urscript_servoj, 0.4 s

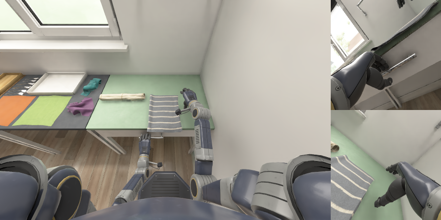R joints -51 14 53 94 8 -38 -21, 592 -122 931, 49 9 -87, 85 15 50, 96, tips 15 -12 123, 21 104 125, 4 106 126, -12 107 122, -28 104 102. L joints 12 -17 -24 55 14 48 -15, 405 118 712, 75 0 -67, -67 0 -75, 32, tips 15 -24 124, 21 -70 125, 4 -70 125, -13 -71 122, -28 -73 109. Torso joints 645. Base. Head 0 54. Camera 105 0 1496, 58 0 -81, 0 -100 0
servoj([-0.8921, 0.2491, 0.9194, 1.6354, 0.1449, -0.6552, -0.3679]) # right
rq_move(0) # right
set_thumb([0.015, -0.012, 0.123]) # right
set_index([0.021, 0.104, 0.125]) # right
set_middle([0.004, 0.106, 0.126]) # right
set_ring([-0.012, 0.107, 0.122]) # right
set_little([-0.028, 0.104, 0.102]) # right
servoj([0.2152, -0.2935, -0.4111, 0.9565, 0.2521, 0.8388, -0.2685]) # left
rq_move(171) # left
set_thumb([0.015, -0.024, 0.124]) # left
set_index([0.021, -0.070, 0.125]) # left
set_middle([0.004, -0.070, 0.125]) # left
set_ring([-0.013, -0.071, 0.122]) # left
set_little([-0.028, -0.073, 0.109]) # left
set_torso([0.645])
set_base([0.000, 0.000, 0.0000])
set_head([-0.0002, 0.9484])

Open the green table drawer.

set_index([0.020, 0.106, 0.124]) # right
set_middle([0.004, 0.107, 0.126]) # right
servoj([0.2240, -0.2818, -0.4213, 0.9562, 0.2608, 0.8215, -0.2800]) # left
set_thumb([0.015, -0.023, 0.124]) # left
set_little([-0.028, -0.074, 0.109]) # left
set_base([0.000, 0.000, -0.0004])
